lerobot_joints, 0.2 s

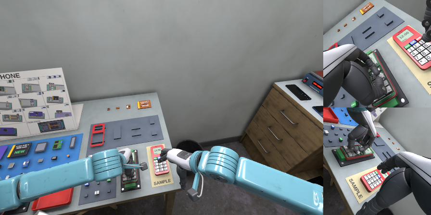R joints 51 25 -83 109 38 -51 33, 348 51 908, -11 14 -98, 57 82 6, 96, tips 15 -12 123, 21 106 124, 4 106 125. L joints 12 44 -50 126 8 -85 91, 337 200 859, -9 -22 -97, -86 -47 18, 1, tips 18 -34 107, 19 -56 108, 7 -45 63. Torso joints 397. Base. Camera 119 22 1456, 68 19 -71, 27 -96 0
{"right_j1.pos": 51.1, "right_j2.pos": 25.0, "right_j3.pos": -82.8, "right_j4.pos": 108.7, "right_j5.pos": 38.2, "right_j6.pos": -51.1, "right_j7.pos": 33.1, "right_grip.pos": 100, "right_thumb_x.pos": 15.0, "right_thumb_y.pos": -12.0, "right_thumb_z.pos": 123.1, "right_index_x.pos": 21.2, "right_index_y.pos": 105.6, "right_index_z.pos": 124.2, "right_middle_x.pos": 4.0, "right_middle_y.pos": 106.3, "right_middle_z.pos": 125.3, "left_j1.pos": 12.5, "left_j2.pos": 44.4, "left_j3.pos": -49.8, "left_j4.pos": 126.0, "left_j5.pos": 7.9, "left_j6.pos": -85.4, "left_j7.pos": 91.1, "left_grip.pos": 1, "left_thumb_x.pos": 18.0, "left_thumb_y.pos": -34.3, "left_thumb_z.pos": 106.8, "left_index_x.pos": 19.0, "left_index_y.pos": -55.6, "left_index_z.pos": 108.2, "left_middle_x.pos": 6.6, "left_middle_y.pos": -44.7, "left_middle_z.pos": 62.9, "t1.pos": 396.5, "forward.pos": 0.0, "left.pos": 0.0, "turn_left.pos": 0.0}

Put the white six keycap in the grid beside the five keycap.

{"right_j1.pos": 51.1, "right_j2.pos": 25.0, "right_j3.pos": -82.8, "right_j4.pos": 108.7, "right_j5.pos": 38.2, "right_j6.pos": -51.1, "right_j7.pos": 33.1, "right_grip.pos": 100, "right_thumb_x.pos": 15.0, "right_thumb_y.pos": -12.0, "right_thumb_z.pos": 123.1, "right_index_x.pos": 21.2, "right_index_y.pos": 105.6, "right_index_z.pos": 124.3, "right_middle_x.pos": 4.0, "right_middle_y.pos": 106.3, "right_middle_z.pos": 125.3, "left_j1.pos": 12.0, "left_j2.pos": 44.9, "left_j3.pos": -49.9, "left_j4.pos": 126.0, "left_j5.pos": 7.3, "left_j6.pos": -84.2, "left_j7.pos": 91.1, "left_grip.pos": 0, "left_thumb_x.pos": 18.7, "left_thumb_y.pos": -40.3, "left_thumb_z.pos": 103.9, "left_index_x.pos": 19.8, "left_index_y.pos": -50.1, "left_index_z.pos": 105.4, "left_middle_x.pos": 6.6, "left_middle_y.pos": -44.8, "left_middle_z.pos": 62.8, "t1.pos": 396.5, "forward.pos": 0.1, "left.pos": 0.0, "turn_left.pos": 0.0}
